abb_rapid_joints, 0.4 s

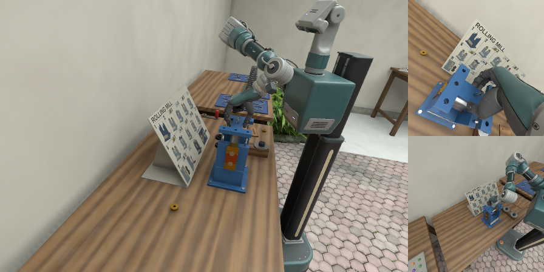R joints 121 1 -92 117 92 -100 131, 354 121 1007, -3 -1 -100, 95 -32 -2, 34, tips 16 23 124, 24 72 125, 6 72 125, -10 43 56, -22 42 51. Torso joints 604. Base. Camera 564 845 1362, -11 -86 -49, -99 8 8
MoveAbsJ [121.3,1.2,-92.4,117.4,91.6,-99.8,131.4], vmax, fine, tool0;
g_MoveTo 33.9;
Set_thumb [15.5,22.7,124.0];
Set_index [23.9,71.5,125.4];
Set_middle [6.2,71.7,125.3];
Set_ring [-10.2,43.3,55.9];
Set_little [-21.8,41.8,50.7];
Set_torso [603.5];
Set_base [0.0,0.0,0.0];

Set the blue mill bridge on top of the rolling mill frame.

MoveAbsJ [120.9,0.9,-93.0,118.2,90.2,-99.3,131.7], vmax, fine, tool0;
g_MoveTo 19.0;
Set_thumb [18.6,55.7,112.1];
Set_index [22.0,53.5,120.4];
Set_middle [5.5,55.7,119.3];
Set_ring [-10.7,43.7,55.4];
Set_little [-21.4,41.7,50.7];
Set_base [-0.2,0.1,0.0];
